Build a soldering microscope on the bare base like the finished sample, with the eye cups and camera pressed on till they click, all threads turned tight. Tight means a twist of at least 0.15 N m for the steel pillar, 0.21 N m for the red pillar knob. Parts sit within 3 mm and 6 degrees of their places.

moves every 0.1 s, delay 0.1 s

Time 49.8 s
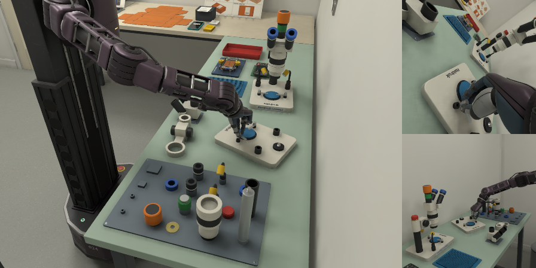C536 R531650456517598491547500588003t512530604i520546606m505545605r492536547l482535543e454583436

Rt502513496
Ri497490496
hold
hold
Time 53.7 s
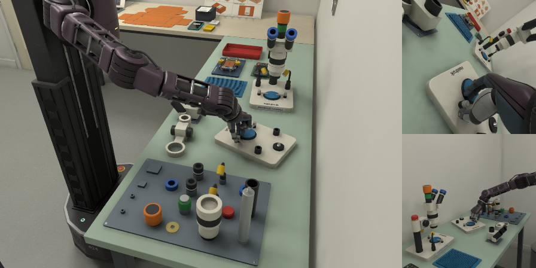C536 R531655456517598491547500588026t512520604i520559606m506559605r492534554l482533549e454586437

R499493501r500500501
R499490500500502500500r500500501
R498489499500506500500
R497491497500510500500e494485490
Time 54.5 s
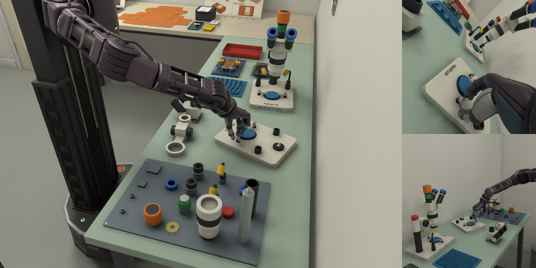C536 R529650453514598487567500575026t512520604i520559606m506558605r492534556l482533550e450578431

R495499494500518500500
R495499494500518500500e505478501
R495499494500518500500e506475504
R495500495501517501500e505483503
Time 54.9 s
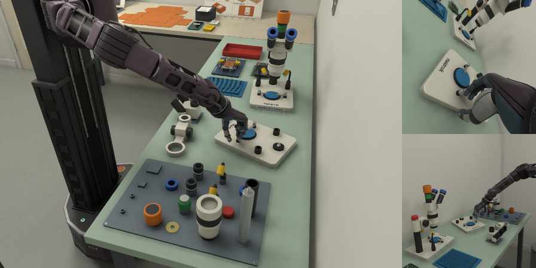C536 R527650449510598484584500555026t512520604i520559606m506558605r492534556l482533550e451569430

R495502496501514501500
R496506498500511500500
R498510499e495516496
R501510501500502500500e498516499
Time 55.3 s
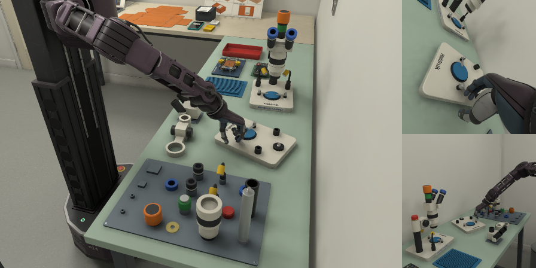C536 R525652448507598483592500539026t512520604i520559606m506558605r492534556l482533550e451567430

R505507502e503513503
R508504503
R509501503
R509500505e506506506
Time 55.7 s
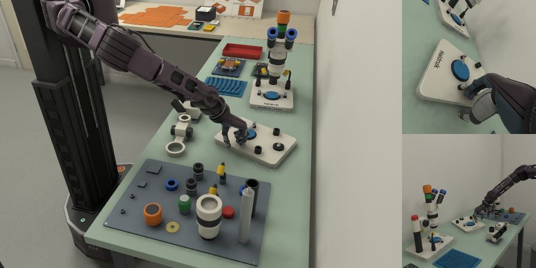C536 R527655448506598483593500538026t512520604i520559606m506558605r492534556l482533550e452572431

R509499506e502507504
R507499508e503507504
R505499510e504507504
R504499511
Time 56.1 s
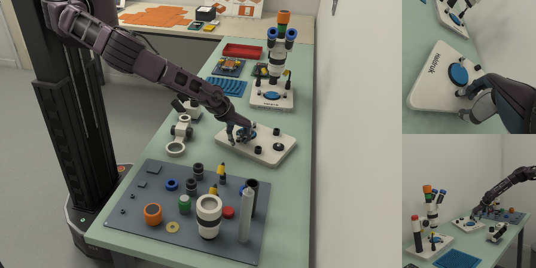C536 R531655451506598483593500538026t512520604i520559606m506558605r492534556l482533550e454574433

R502499511
R500499510
R498499507
R498500505
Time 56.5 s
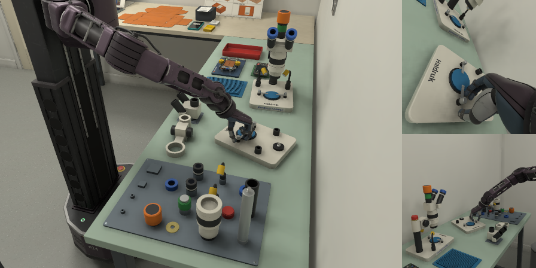C536 R532655454507598483593500538026t512520604i520559606m506558605r492534556l482533550e455575435

hold
hold
hold
R500497501
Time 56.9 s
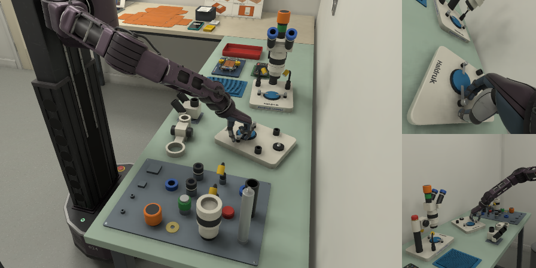C536 R532655455507598483593500538026t512520604i520558606m506558605r492534556l482533550e455576435

R501495500
R501491500
R501488500
R500488500
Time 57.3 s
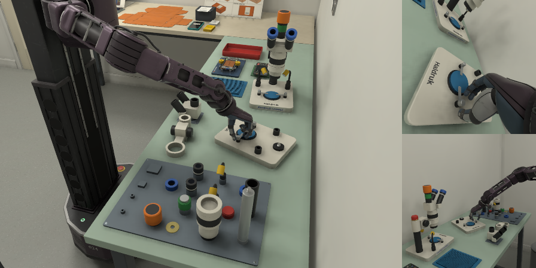C536 R532653455507598483593500538026t512520604i520559606m506558605r492534556l482533550e455574434

R500490500
hold
hold
R499499501
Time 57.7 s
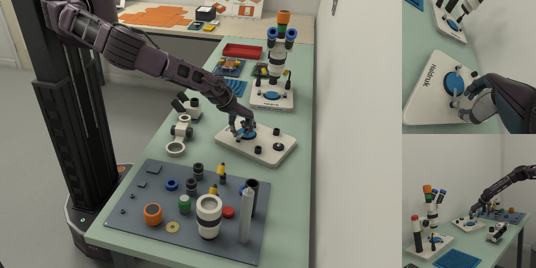C536 R532650454507598483593500538026t512520604i520559606m506558605r492534556l482533550e454572434

hold
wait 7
R500497504501500498500
R500495507501499495500
R500496513503498491500
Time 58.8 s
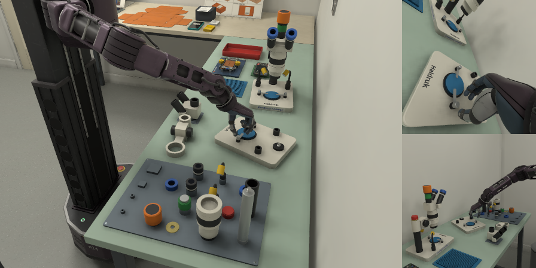C536 R533649455509598484592498538026t512520604i520559606m506558605r492534556l482533550e454572433

R501498519505498488500
R501501520506498487500
R501504517504498489500
R500508510502498493500
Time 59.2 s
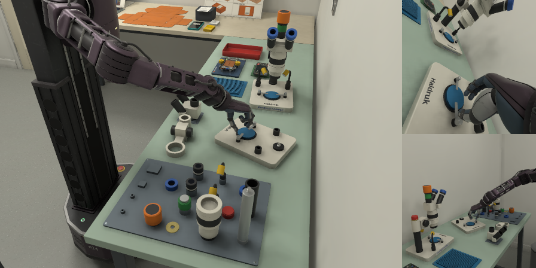C536 R534649462525596491590481540026t512520604i520559606m506558605r492534556l482533550e449579430

R500512504501499497500
R501511500
R503508499
R504504499
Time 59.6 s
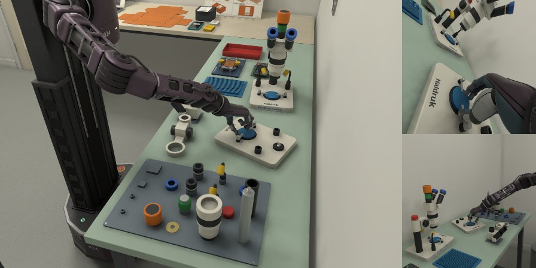C536 R534653464529595493588476541026t512520604i520559606m506558605r492534556l482533550e447586431

R504501500
hold
hold
hold
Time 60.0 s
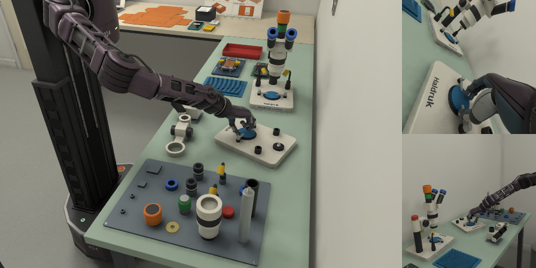C536 R536654463529595493588476541026t512520604i520559606m506558605r492534556l482533550e449587432

R498498501
R498496502
R497492502
R497488502
R498488502
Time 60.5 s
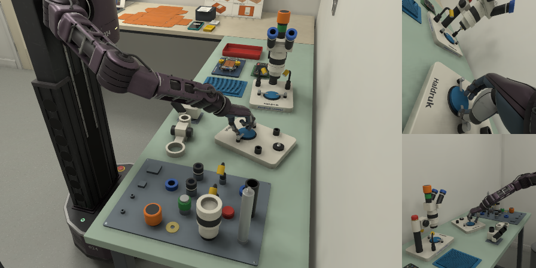C536 R535652463529595493588476541026t512520604i520559606m506558605r492534556l482533550e448586431

R499491502
R500494501
hold
hold
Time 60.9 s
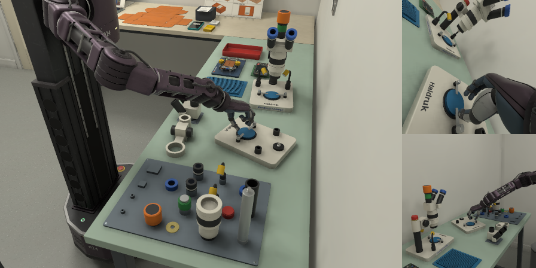C536 R535649464529595493588476541026t512520604i520559606m506558605r492534556l482533550e448583430

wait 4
R499502502t500495500i500505500m500505500
R500505502
R500509503
R501510503
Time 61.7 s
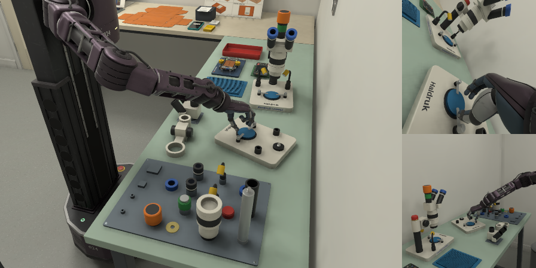C536 R535650464529595493588476541032t512517604i520562606m506562605r492534556l482533550e448584430

R502508501
R504505500
R504502499
R503500500500500499500
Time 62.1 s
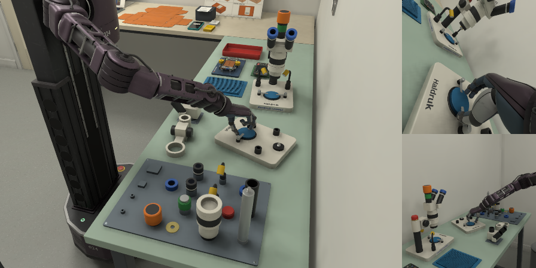C536 R536653464529595493588476541036t512515604i520564606m506563605r492534556l482533550e449587432

hold
hold
hold
R499499501
R498497502
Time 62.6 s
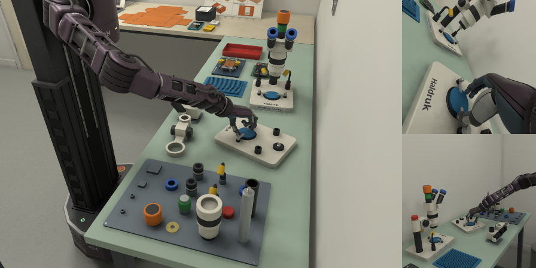C536 R537654464530595493588476541036t512515604i520564606m506563605r492534556l482533550e449587433

R497493502
R498489500e500490496
R500488497
R501489495
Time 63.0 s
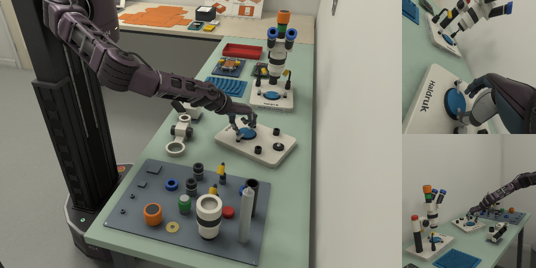C536 R536650463530595493588475541036t512515604i520564606m506563605r492534556l482533550e449585432

R502493495
R501496495
R501498498
hold
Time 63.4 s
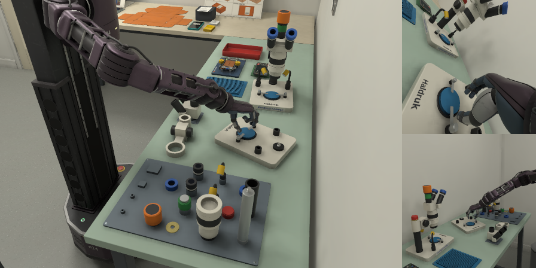C536 R537648461530595493588476541036t512515604i520564606m506563605r492534556l482533550e449581431

hold
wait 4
R498498497501502501500t500501500i500499500m500499500
R496495491503504502500
R494491484506507504500
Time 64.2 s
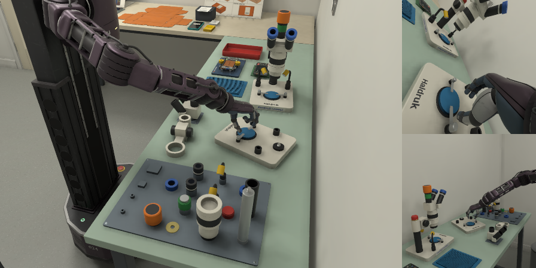C536 R537648460529595493589476540035t512515604i520563606m506563605r492534556l482533550e449581431

R492488478508509506500
R490486472510511507500
R490486470511511506500
R489486468511512506500e492478492
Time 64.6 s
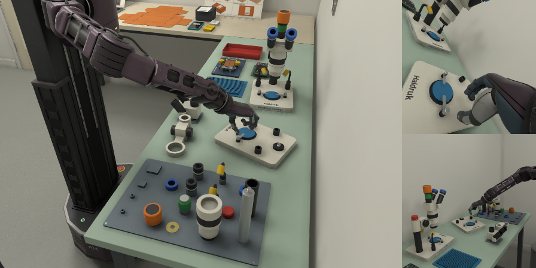C536 R534644451521598501594479525034t512516604i520563606m506562605r492534556l482533550e447573427

R489485467511512506500e482494487
R487486468513511505500
R485489468513510504500
R484490466513510504500
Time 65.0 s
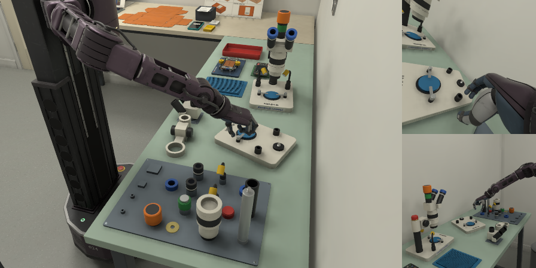C536 R529638437514598515599485506034t512516604i520563606m506562605r492534556l482533550e441569422

R483492466514510504500
R482494465515510503500
R482495464514510503500
R482497465514509502500
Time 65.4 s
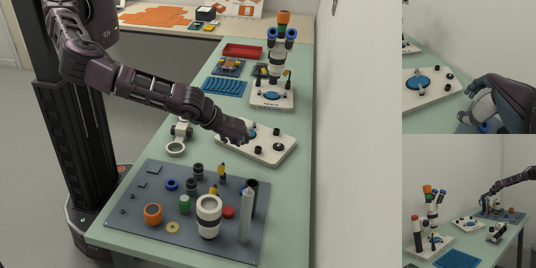C536 R522635422513594533599491489034t512516604i520563606m506562605r492534556l482533550e431575417

R483498467513508501500
R484500471512507501500
R487501476510506501500
R491502484507504500500
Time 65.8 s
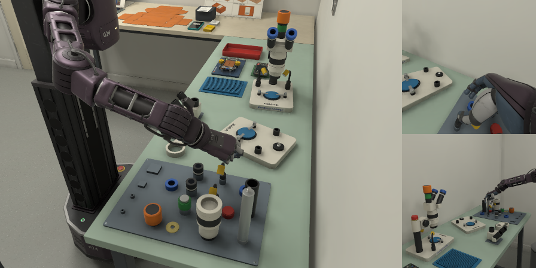C536 R515634408515586549597497476034t512516604i520563606m506562605r492534556l482533550e427579416

R494502491504502500500
hold
R499500500
hold
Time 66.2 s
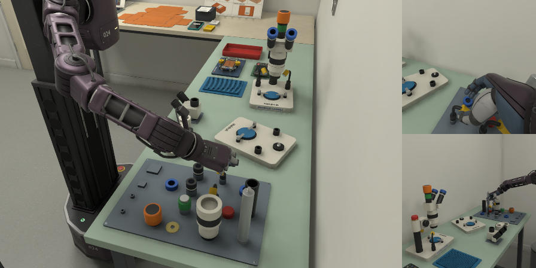C536 R513634403517582555596499472034t512516604i520563606m506562605r492534556l482533550e428582417

hold
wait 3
R500502501500501500500
R500507501
R500513501501501501500
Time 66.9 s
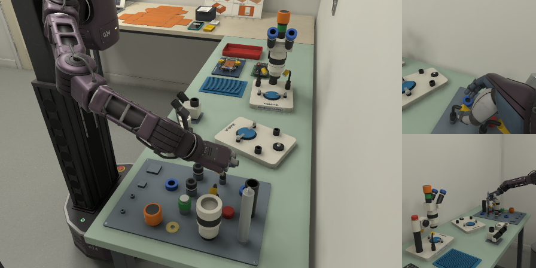C536 R513635403517582555596499471034t512516604i520563606m506562605r492534556l482533550e428582417

R500517501
R499515501
R499510502
hold
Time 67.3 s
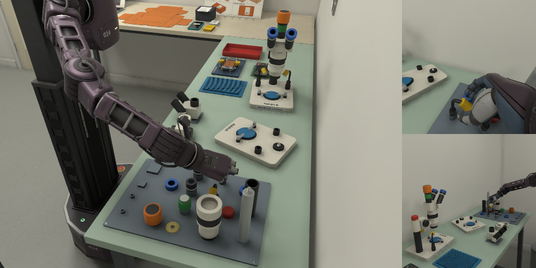C536 R513642403517582555596500470034t512516604i520563606m506562605r492534556l482533550e431586420

R500500501
R500499501
hold
Rt500505500i500494500m500495500
hold
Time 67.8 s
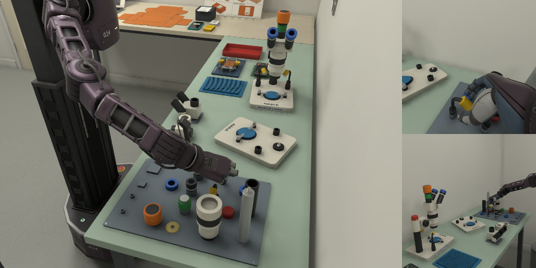C536 R513643403517582555596500470034t512516604i520563606m506562605r492534556l482533550e431587420

Ri500494500m500495500
Rt500504500i500493500m500495500
Rt500504500i500494500m500495500
Rt500504500i500493499m500495500
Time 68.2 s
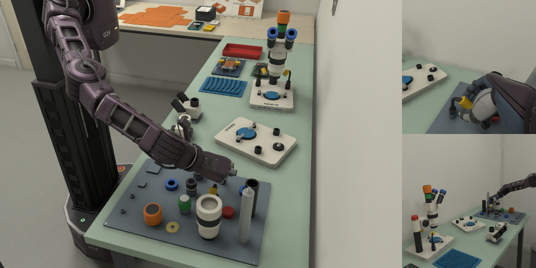C536 R513643403517582555595500470022t512521604i520555606m506556605r492534556l482533550e431587420

Rt500504500i500493499m500495500
Rt500499500i500498500m500495500
Rt500502500i499498500m500499500
Rt501510497i498495498m499498498r500500499
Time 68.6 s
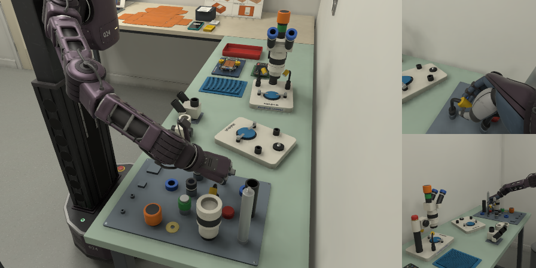C536 R513643403517582555595500470016t513522605i521551606m506551606r492534556l482533550e431587420

Rt501519495i498492497m499495497r500500497l500500498
Rt502522492i498489496m499492496l501500498
Rt502520493
Rt502520493m500491496r500500498l501501498
